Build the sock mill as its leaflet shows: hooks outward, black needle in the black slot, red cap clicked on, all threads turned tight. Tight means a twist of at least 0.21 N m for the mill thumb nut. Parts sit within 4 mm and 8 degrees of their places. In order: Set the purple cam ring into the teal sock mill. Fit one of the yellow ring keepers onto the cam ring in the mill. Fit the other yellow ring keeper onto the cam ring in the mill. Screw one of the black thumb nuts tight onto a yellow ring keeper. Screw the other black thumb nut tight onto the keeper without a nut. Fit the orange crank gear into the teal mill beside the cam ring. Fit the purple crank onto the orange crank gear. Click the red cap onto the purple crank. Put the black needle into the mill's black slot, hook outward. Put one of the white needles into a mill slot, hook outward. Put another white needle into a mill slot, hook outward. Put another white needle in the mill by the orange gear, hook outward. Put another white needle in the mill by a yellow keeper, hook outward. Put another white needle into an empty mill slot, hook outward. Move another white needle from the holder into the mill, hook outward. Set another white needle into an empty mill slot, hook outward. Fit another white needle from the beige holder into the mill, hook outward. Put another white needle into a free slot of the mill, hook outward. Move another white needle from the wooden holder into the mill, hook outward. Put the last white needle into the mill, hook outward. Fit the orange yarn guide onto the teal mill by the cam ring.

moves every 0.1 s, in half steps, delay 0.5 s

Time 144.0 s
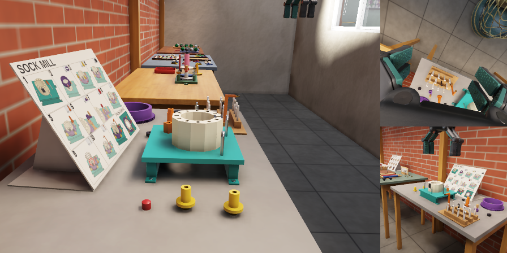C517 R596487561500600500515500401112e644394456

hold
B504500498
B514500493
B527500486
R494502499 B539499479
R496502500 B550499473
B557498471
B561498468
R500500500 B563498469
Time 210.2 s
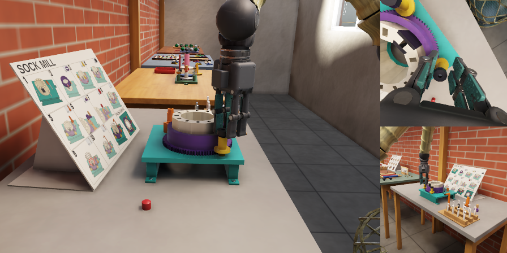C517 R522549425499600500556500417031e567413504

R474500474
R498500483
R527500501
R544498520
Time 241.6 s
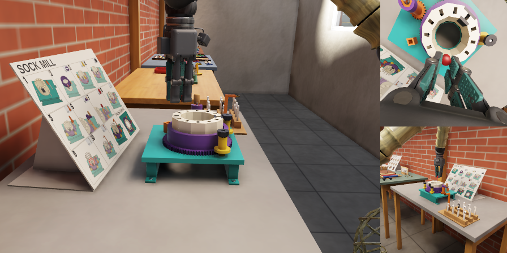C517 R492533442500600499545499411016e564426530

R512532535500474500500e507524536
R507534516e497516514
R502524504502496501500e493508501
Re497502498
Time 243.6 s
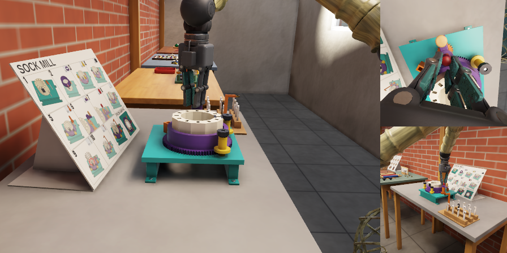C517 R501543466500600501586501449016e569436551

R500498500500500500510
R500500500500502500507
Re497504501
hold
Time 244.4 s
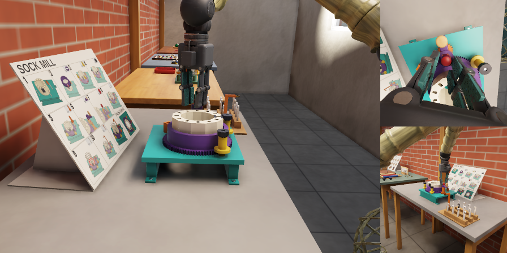C517 R501543466500600500586500448023e569436552

R501476498
R500464500
R501460505501498498500e515492506
R514456529501492498500e532496532
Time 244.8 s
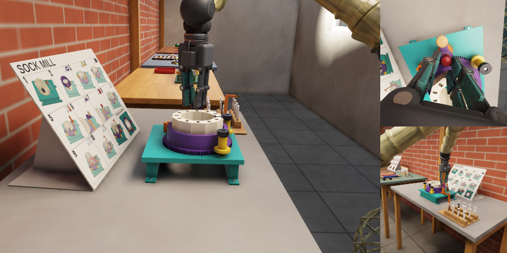C517 R501543466500600500585500448023e569436552

R526456559500486500500e552502557
R539472589499480502500e570516583
R547492607500474500500e578532597
R549510613501472498500e578544597
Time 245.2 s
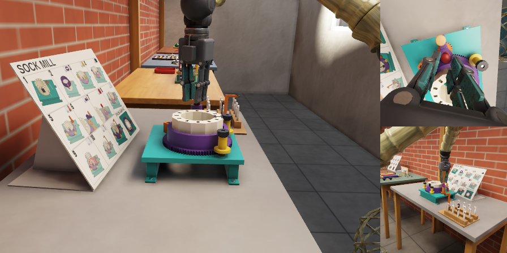C517 R501537466500600500586500448023e572434553

R549518613501474498500e581550592
R551526609501474498500e583560589
R551532609501474498500e585568585
R548542610501474498500e583574580
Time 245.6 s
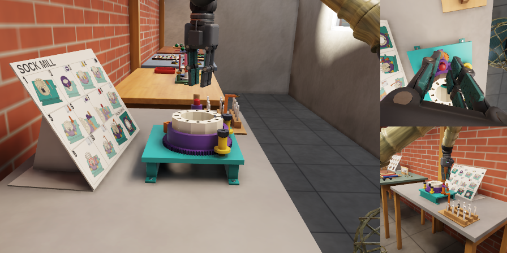C517 R507530480499600500591501459023e586437569

R545548604501476498500e581576572
R539552589501478498500e569574557
R533554572503482499500e556566543
R521550544503490499500
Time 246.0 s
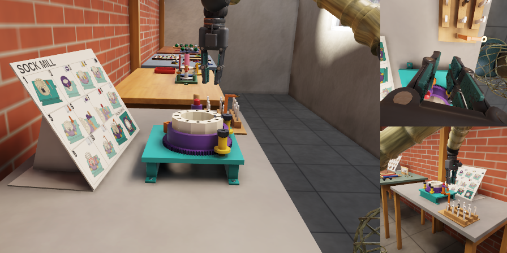C517 R518534504499600499598500478023e604450589

R510542522503494499500
R503524506
hold
R500500500500500500500
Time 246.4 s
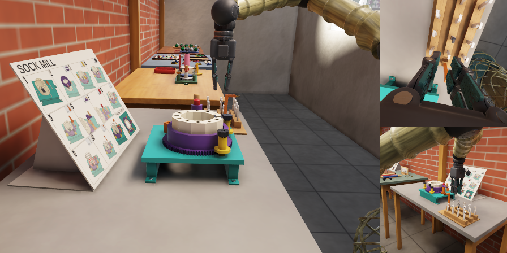C517 R527545526500600499600500495023e619466602

hold
R500502500
R501522498
R501544498500500500496
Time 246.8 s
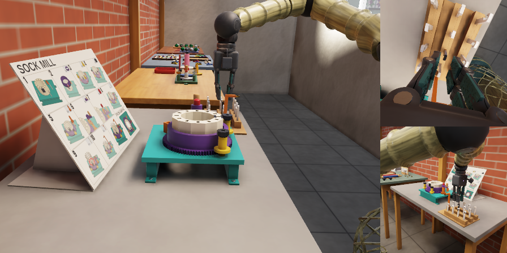C517 R529552530500600500600500499023e621470604

R500548500
R500540500
R501520498
R501506498
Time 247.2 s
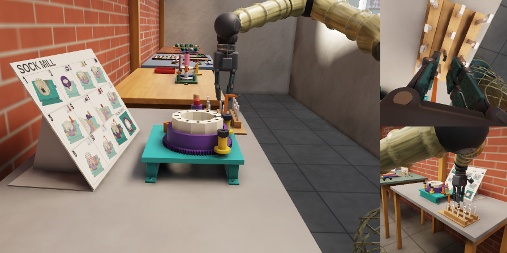C517 R529553531500600500600500499023e621470604

hold
R501498498500500500480
hold
hold
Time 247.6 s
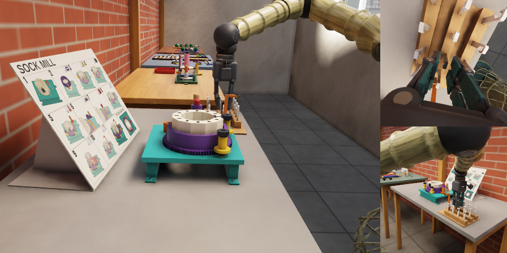C517 R529562531500600500600500499019e618471603

hold
R500500500
hold
hold
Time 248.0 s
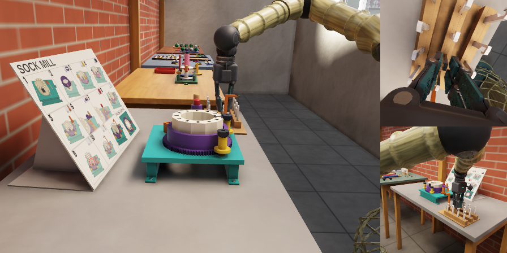C517 R529562531500600500600500499005e619471604

hold
R501488498e503504502
R501476498e507506504
R501468498e508498502
R499460497
R498436492500496500500
R497414485500492500500
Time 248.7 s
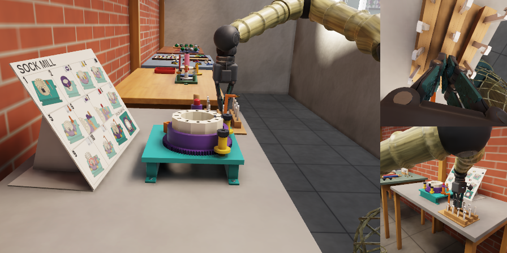C517 R529562531500600500600500499005e619472604

R496402466500484500500
R494398446500474500500e479446472
R490406425501464498500e464440466
R489420411501456498500e450436455
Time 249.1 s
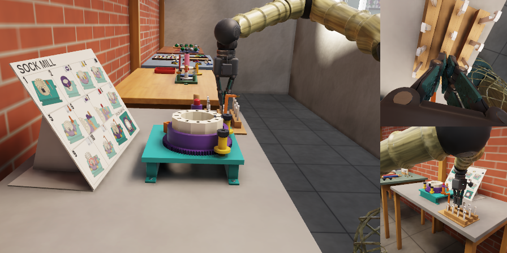C517 R529554530500600500600500499005e621470604

R485436397500448500500e440436448
R484450390498444499500e435442445
R485466388498444499500e430450442
R485476388497442501500e429456439
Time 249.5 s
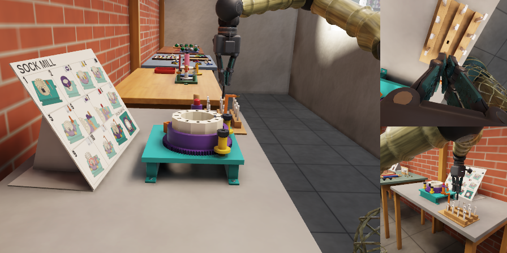C517 R528533522499600500599501515005e617459598

R485484385497442501500e426464435
R486492386497442501500e425474434
R485500385497442501500e421482432
R485508385497442501500e421488429
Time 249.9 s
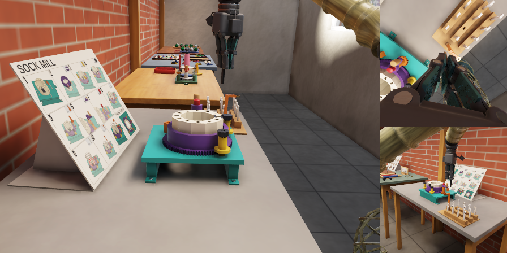C517 R525520500500600501586499551005e603445586

R486518386498442499500e418494426
R486526391500444500500e420502427
R487536401499450502500
R489544418497460501500
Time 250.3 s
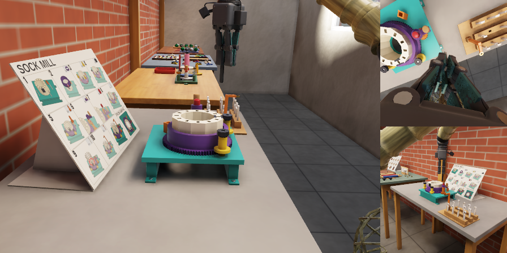C517 R522517476500600500557500582005e587438571

R492544449497474501500
R496540475497486501500
R499526493
hold
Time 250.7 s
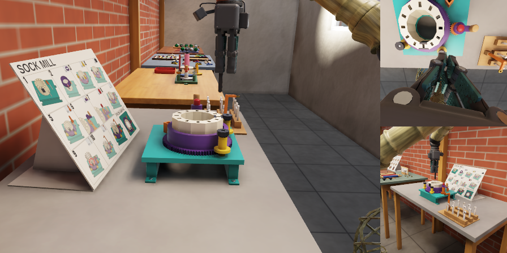C517 R520521452500600501519499598005e570438555

hold
hold
R500504500
R501508498
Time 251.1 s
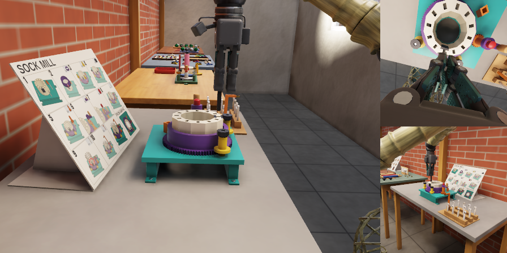C517 R518530442500600500502500600005e564440549

R501510498
R500512500e495510501
Re496510502
hold
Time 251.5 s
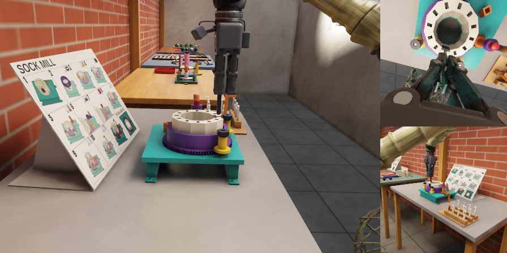C517 R518530442500600499502501600005e564440549

hold
hold
R501512498
R500526500
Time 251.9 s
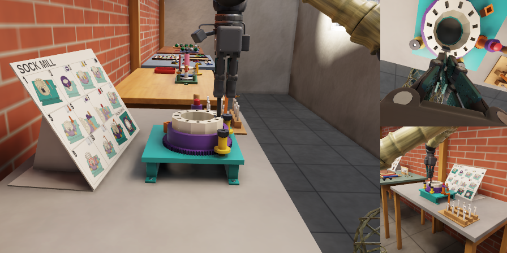C517 R518532442500600499502501600005e563442549

R500532500
R500530500
R501528498
R501524498
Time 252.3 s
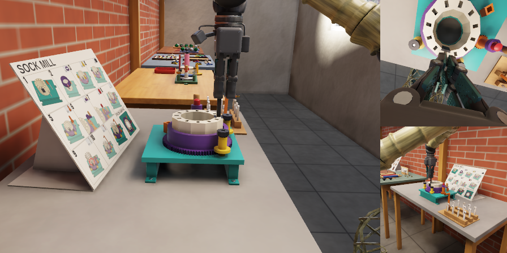C517 R518533442500600499502501600005e563442549

R501514498
hold
hold
R500502500500500500510
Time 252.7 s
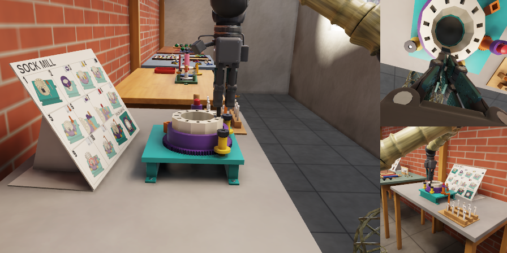C517 R518539442500600499502501600005e561444549

R500502500500500500506
hold
hold
hold
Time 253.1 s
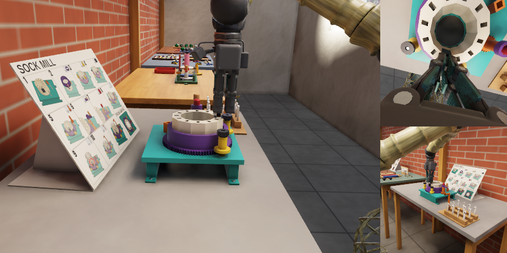C517 R518541442499600499502501600005e560444548

hold
hold
hold
hold
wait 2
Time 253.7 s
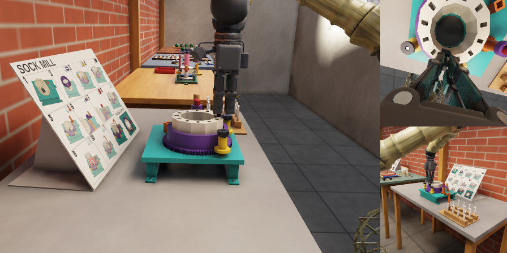C517 R518542442500600499502501600012e560444548

R501486498e500502504
R501470498
R500458500
R500450504500504500500
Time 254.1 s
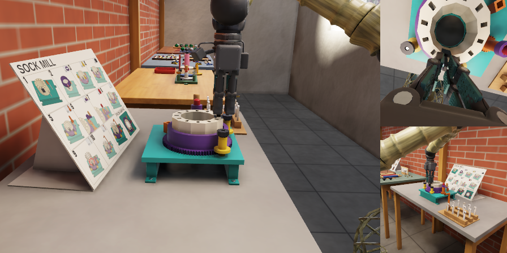C517 R518542442500600499502501600012e560444548

R500448525501516498500
R498452552501532498504e543486541
R498468577500546500500
R497486590500554500503
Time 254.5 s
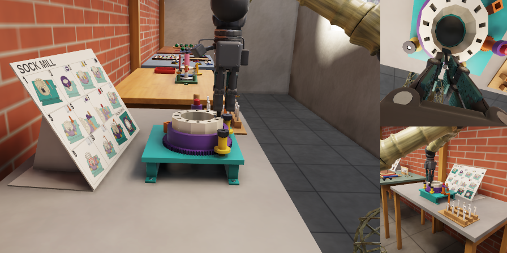C517 R518538442500600499502501600012e562443549

R498498593500556500500e558502560
R498506593501556498500e554508558
R497510595503556499500e553512556
R497514595502556501504
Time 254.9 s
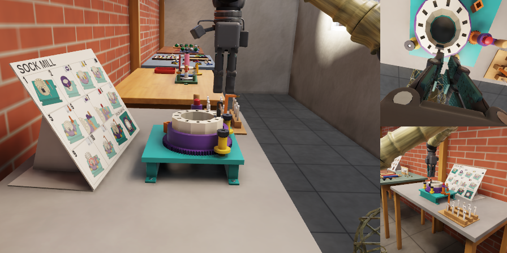C517 R518527450500600499519501598016e570440557

R499518591502556501500
R499522591501558498500
R498528593501558498500e547524547
R497532595502556501500e545530546
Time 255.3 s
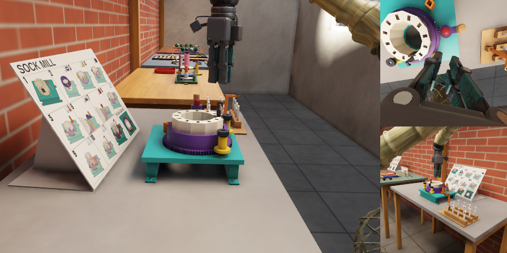C517 R517528470500600499557501582018e583441570

R497540595502556501500e542530543
R498548589503554499503e538530538
R499556575503546499500e528532532
R497560563502538501500e518532524
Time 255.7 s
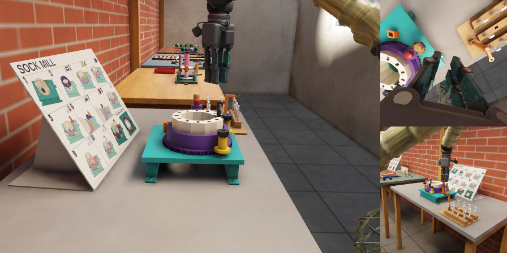C517 R517532490500600499586500551022e594445581

R499554538502524501500e507522516
R501542519502512501500e497516505
R500522504
R501508498
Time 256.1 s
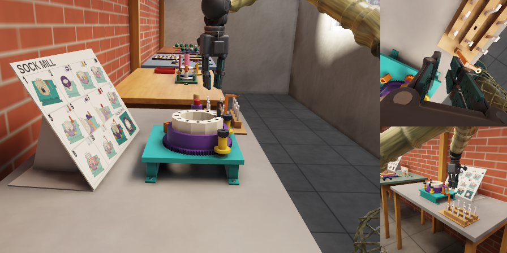C517 R516541510500600499599500513025e602453590

R501500498500500500500
hold
R500502500500500500497
R501522498
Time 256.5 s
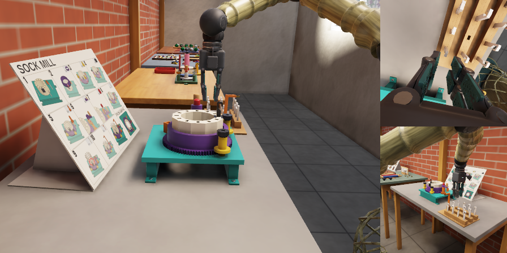C517 R516552518500600499600500497025e603456592

R501542498
R501548498
R501540498
R501522498
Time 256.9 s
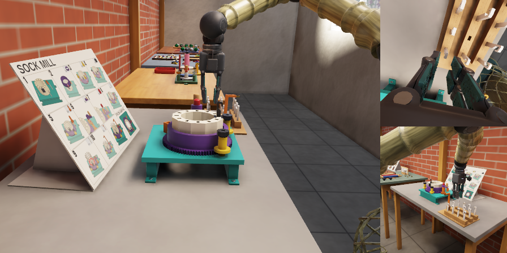C517 R516552518500600499600500497025e603457592

R500504500500500500497e497506501
R500498500500500500497e499506502
R501498498500500500478e499506502
Re498500499
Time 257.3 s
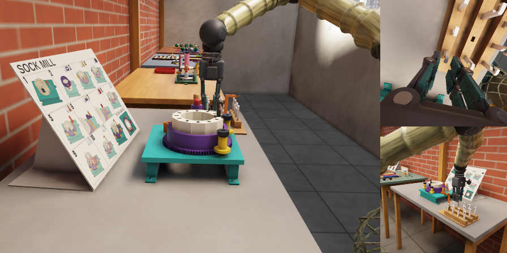C517 R516561518500600499600500497022e600458591

hold
hold
R500500500
hold
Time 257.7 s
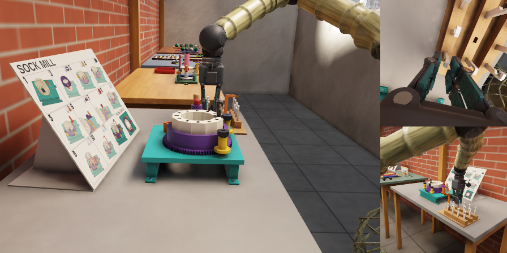C517 R516562518500600499600500497015e600459592

hold
hold
R501490498
R501478498
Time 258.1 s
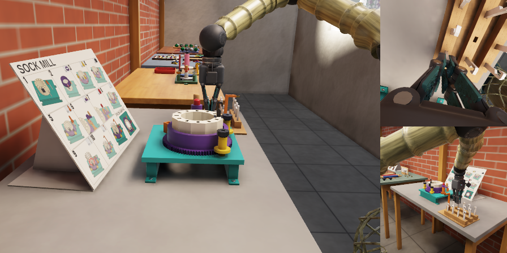C517 R516562518500600499600500497005e600459592

R499466497
R499458497
R497436494e514482496
R496416484501502498500e513474494
R492402466501506498500e499456477
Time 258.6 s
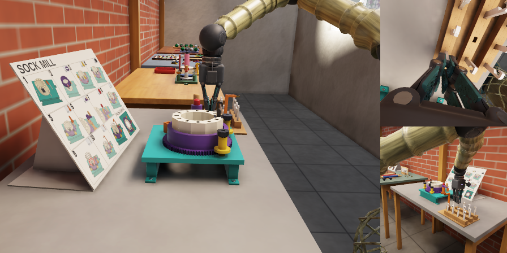C517 R516560518500600499600500497005e600458592

R486400444500510500500e487444463
R480408422500512500500e470438448
R476422408500514500500e456438436
R473438397500516500500e448440426
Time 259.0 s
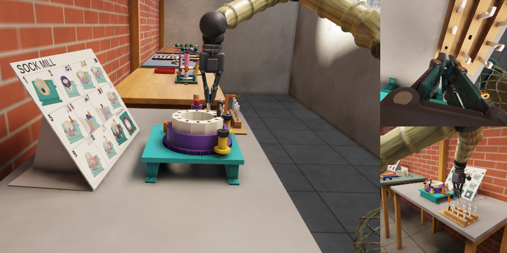C517 R515547516500600499600500496005e603454591

R472452392500518500500e443444422
R472464387500518500500e440450415
R471472385500520500500e440454411
R471482382497520501500e440462408
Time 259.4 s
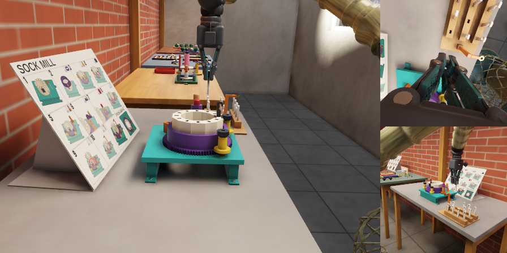C517 R512528501500600500599500488005e598441580

R471488382497518501500e442468407
R471498382499518502500e440474404
R469504381499520502500e442480400
R468514383499520502500e443488398
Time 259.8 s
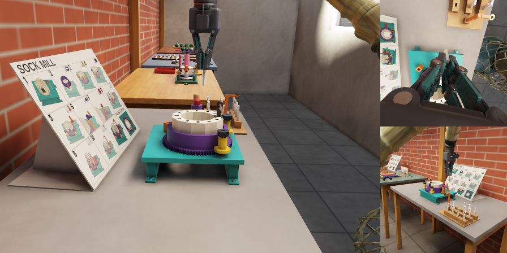C517 R506519477501600501597500474005e585430562

R471524389499518502500e446496400
R475534403497516501500e451504412
R480540422497512501500e459510431
R488540452499508502500e468512454
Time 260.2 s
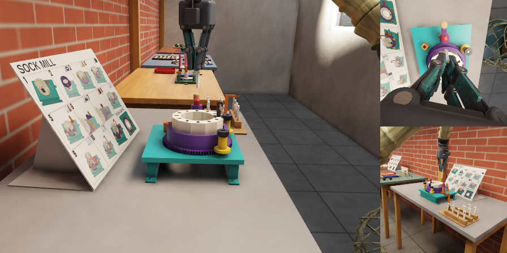C517 R500518452500600500592500461005e572424540

R494538478
R497524494
hold
hold
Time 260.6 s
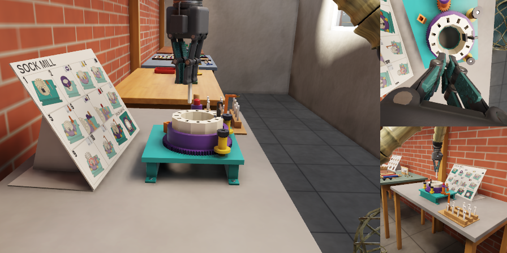C517 R494525430501600500587499450005e561424521

hold
R502504501500502500500
R502508501498504499500
R502510501
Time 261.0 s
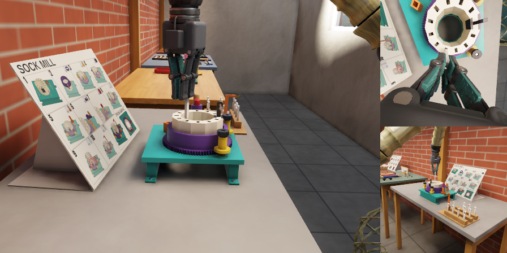C517 R493530427500600499586500449005e558425517

R500512500
R500518500
R500526500
R500530500
R500532500
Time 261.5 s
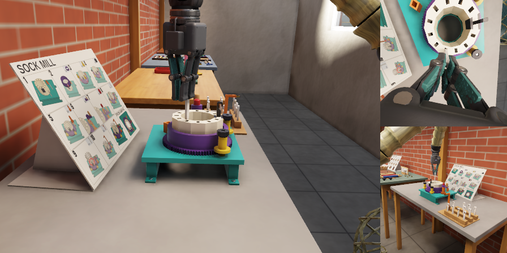C517 R494531427500600499585499447005e558426518

R500530500
R501524498
R501514498
Re496506502
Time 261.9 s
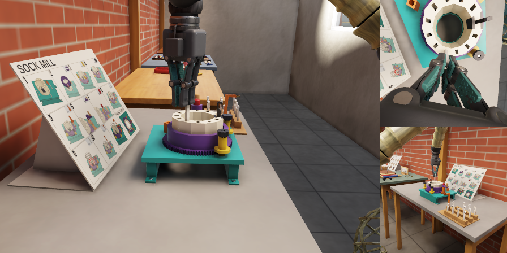C517 R494536427501600499585499447005e557427517

hold
R500502500500500500500
R500502500500500500510
R500502500500500500506
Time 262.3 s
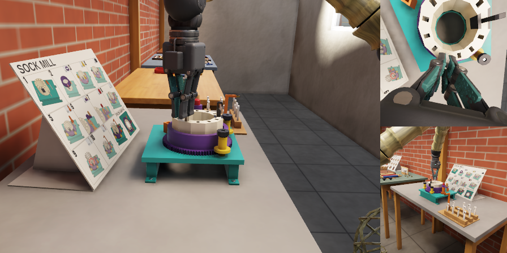C517 R494541427500600499585499447005e555429516

hold
hold
hold
hold
